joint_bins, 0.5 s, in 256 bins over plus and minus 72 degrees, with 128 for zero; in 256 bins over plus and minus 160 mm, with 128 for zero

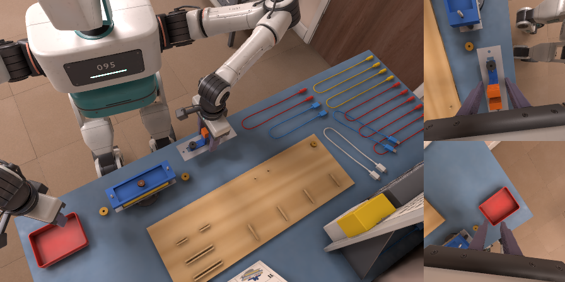R joints 127 38 -115 89 -62 90 -101, 485 -217 132, 0 0 -100, -56 -83 0, 32. L joints 136 53 -125 124 -66 80 -19, 359 232 68, 0 0 -100, -98 -19 0, 57. Torso joints 209. Base. Camera 759 34 923, -40 22 -89, 34 94 8

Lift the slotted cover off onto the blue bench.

128 128 128 128 128 128 128 64 115 130 130 131 116 123 132 89 128 128 128 128
